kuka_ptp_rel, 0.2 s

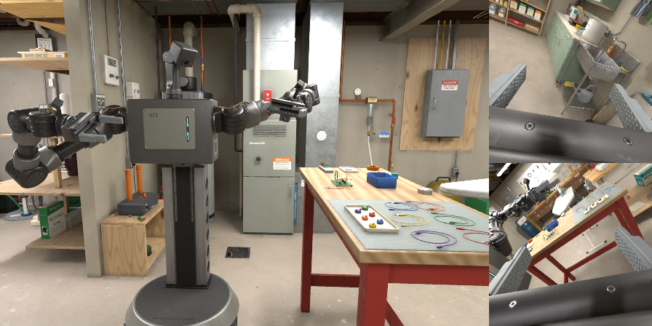R joints 50 35 -18 121 -62 22 -75, 457 -83 1100, -1 100 -7, 91 -2 -41, 110. L joints 58 123 -62 144 8 -10 -67, 414 440 1159, 96 -27 -7, -25 -95 21, 110. Torso joints 637. Camera 1358 375 1144, -99 -5 -16, -5 100 0

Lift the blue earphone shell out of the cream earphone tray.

L: GRIP(70.0)
